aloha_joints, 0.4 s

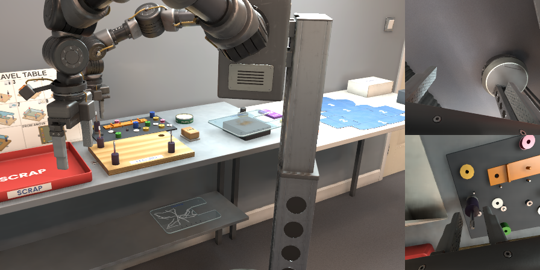R joints 89 7 -126 46 -61 23 4, 663 -211 932, 0 0 -100, -75 -66 0, 34. L joints -31 120 16 118 -62 14 134, 396 494 1102, 0 0 -100, 0 -100 0, 110. Torso joints 845. Base. Camera 7 1233 1453, 14 -92 -36, -99 -16 2
[-0.541, 2.095, 0.288, 2.068, -1.086, 0.244, 2.345, 1.00, 1.546, 0.131, -2.195, 0.810, -1.071, 0.400, 0.071, 0.31, 0.845, 0.000, 0.000, 0.000]

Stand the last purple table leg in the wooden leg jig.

[-0.541, 2.095, 0.288, 2.069, -1.086, 0.244, 2.346, 1.00, 1.474, 0.098, -2.223, 0.717, -1.025, 0.410, 0.049, 0.31, 0.845, 0.000, 0.000, 0.000]
